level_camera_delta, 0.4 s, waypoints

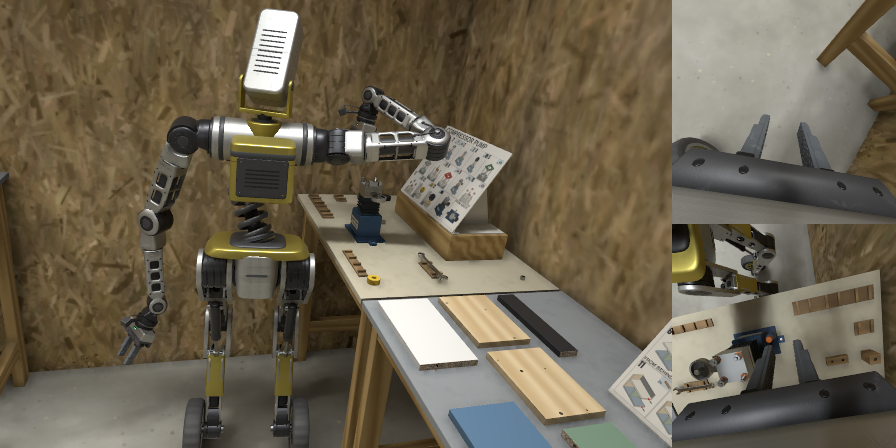R 107 402 1688, -19 98 -6, -28 0 96, 26. L -583 1081 1370, -43 86 -29, -66 -8 74, 40. Base. Camera 1448, 4 36 93, 99 -11 0

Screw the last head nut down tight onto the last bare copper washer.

R501500500500500500500 L500500501500500500500 B391511389
